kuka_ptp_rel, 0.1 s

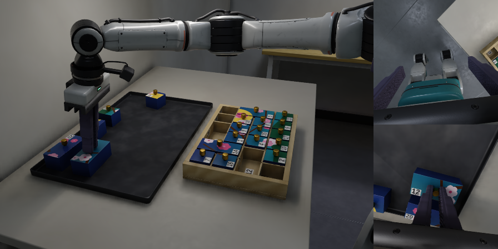R joints 72 64 -62 51 73 -88 -150, 502 -635 61, 9 -9 -99, 72 70 0, 13. L joints 137 4 -88 85 -43 98 -95, 301 -53 362, 0 0 -100, 0 -100 0, 128. Torso joints 364. Base. Camera 698 57 484, -50 -72 -48, -82 57 -1

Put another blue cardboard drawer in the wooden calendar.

R: PTP_REL {A1 1.89, A2 -0.07, A3 0.37, A4 -0.13, A5 -0.62, A6 -2.28, A7 0.10}
R: GRIP(0.5)
